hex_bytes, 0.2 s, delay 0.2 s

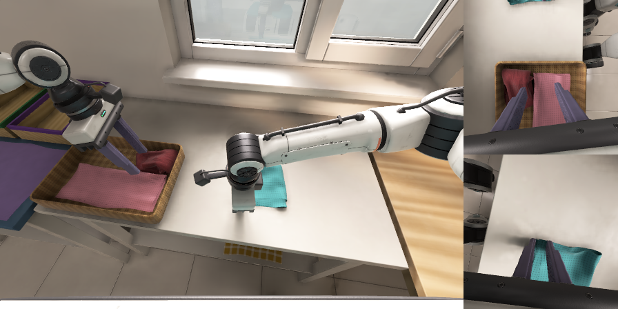R 22 523 240, 0 99 13, -3 -13 99, 22. L -247 409 303, 21 98 0, 0 0 -100, 58. Base. Head 0 52. Camera 1299, 0 79 61, 100 0 0

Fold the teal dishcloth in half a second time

7F98028067FF8027F2D3C8008008008008008008C7800800800800800
